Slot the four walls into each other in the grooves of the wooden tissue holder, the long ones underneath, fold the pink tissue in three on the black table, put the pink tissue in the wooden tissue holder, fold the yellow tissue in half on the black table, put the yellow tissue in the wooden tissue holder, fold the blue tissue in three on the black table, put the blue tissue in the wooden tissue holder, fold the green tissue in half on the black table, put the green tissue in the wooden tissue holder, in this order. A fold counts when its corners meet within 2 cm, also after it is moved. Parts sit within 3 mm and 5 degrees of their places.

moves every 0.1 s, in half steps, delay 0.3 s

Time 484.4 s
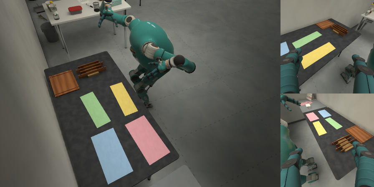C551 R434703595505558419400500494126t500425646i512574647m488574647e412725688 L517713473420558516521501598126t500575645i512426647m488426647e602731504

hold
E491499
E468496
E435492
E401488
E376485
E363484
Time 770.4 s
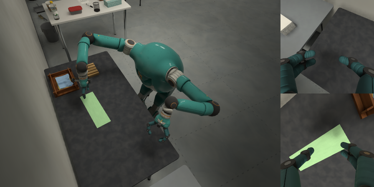C551 R406761451494600493481506598069t500456645i512542646m488543646e405696531 L526738359468582452417500555056t500537634i512464636m488464636e613717398

R537524459507466498500e519512441
R524518474504478499500e515504463
R510508486502490499500
hold
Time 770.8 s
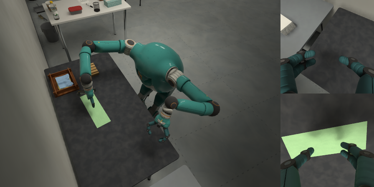C551 R418769440499600500449500586069t500456645i512542646m488543646e409700514 L526738359468582452417500555056t500537634i512464636m488464636e613717398

R500500500
hold
hold
hold
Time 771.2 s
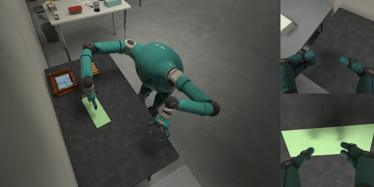C551 R419770438500600501445499584069t500456645i512542646m488543646e410701511 L526738359468582452417500555056t500537634i512464636m488464636e613718398

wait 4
R498516501500498500500
R497530503
R499542504501498502500
R499544504501496502500
R499536502
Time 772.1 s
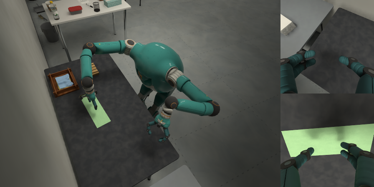C551 R419772438500600501444499583069t500456645i512542646m488543646e409702511 L526738359468582452417500555056t500537634i512464636m488464636e613718398

R499526502
R500518500
R500516500
R506510500500506500500
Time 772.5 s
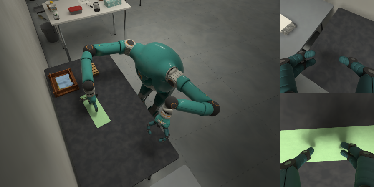C551 R419780439499600502443498582069t500456645i512542646m488543646e409706511 L526738359468582452417500555056t500537634i512464636m488464636e613718398

R515504500500512500500
R527504500500520500500
R535504500499528498500m500499501
R548504501499534498500t500499500
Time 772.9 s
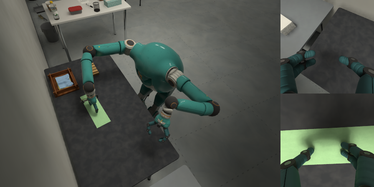C551 R419782439499600502445498584070t500456645i512543646m488544646e409707510 L526737359468582452417500555056t500537634i512464636m488464636e613718398

R556506502501540498500
R560506501501546498500
R561506499499548498500
R561506499499548498500e514486481
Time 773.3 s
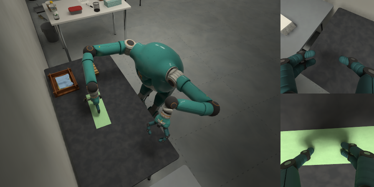C551 R427782439499600502464498593070t500456645i512543646m488544646e410705508 L526737359468582452417500555056t500537634i512464636m488464636e613718398

R563506500499546498500e514488481
R565506500498546499500i500500501m500498501e514492479
R562506501498548499500e514496479
R562508501499548498500e517492478
